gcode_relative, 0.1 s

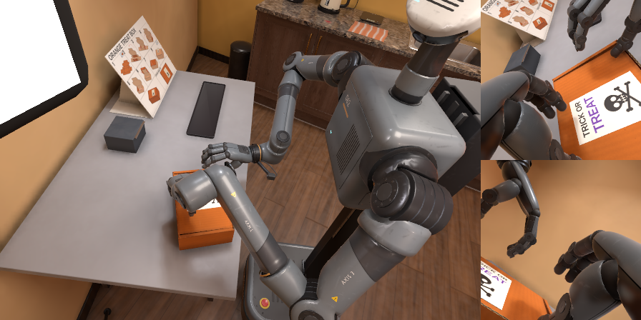R 454 -67 120, 76 24 -60, 57 18 80, 55, tips 19 8 124, 27 79 125, 6 80 125, -15 79 121. L 505 75 125, 2 -1 -100, -48 88 -2, 61, tips 17 -8 124, 27 -85 125, 6 -87 125, -16 -85 121. Base. Camera 400 525 804, -4 -69 -73, -99 -7 12

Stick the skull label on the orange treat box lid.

T1 G91 G1 X-0.3 Y-8.5 Z10.1 A0.3 B-0.3 C0.0 S74.0
T1 M100 (thumb) 0.2 3.1 0.6
T2 G91 G1 X-2.2 Y17.2 Z1.4 A-0.7 B-0.4 C0.7 S60.5
